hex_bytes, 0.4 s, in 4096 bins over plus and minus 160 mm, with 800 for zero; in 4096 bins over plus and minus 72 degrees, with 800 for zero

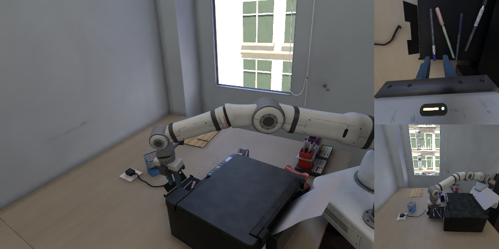R -112 669 891, 12 99 11, 83 -3 -56, 28. Base. Camera 785, -4 43 90, 100 9 0

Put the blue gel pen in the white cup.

7A17DF93A812806813BF1800800800
